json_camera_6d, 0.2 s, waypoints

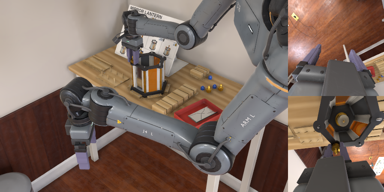R -52 -172 1514, 3 81 58, 76 36 -54, 26. L -165 164 928, 3 81 58, 5 -58 81, 94. Base. Camera 917, -3 -81 -58
{"right": {"position": [-0.052, -0.172, 1.514], "rotation": [0.655, -0.453, 0.605, 0.755, 0.364, -0.545], "gripper": 0.026}, "left": {"position": [-0.165, 0.164, 0.928], "rotation": [-0.998, -0.008, 0.055, 0.049, -0.584, 0.810], "gripper": 0.094}, "base": [0.000, 0.000, 0.000]}

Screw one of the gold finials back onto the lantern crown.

{"right": {"position": [-0.050, -0.172, 1.515], "rotation": [0.939, -0.220, 0.264, 0.343, 0.546, -0.764], "gripper": 0.023}, "left": {"position": [-0.164, 0.163, 0.929], "rotation": [-0.998, -0.007, 0.056, 0.049, -0.585, 0.810], "gripper": 0.094}, "base": [0.000, 0.000, 0.000]}
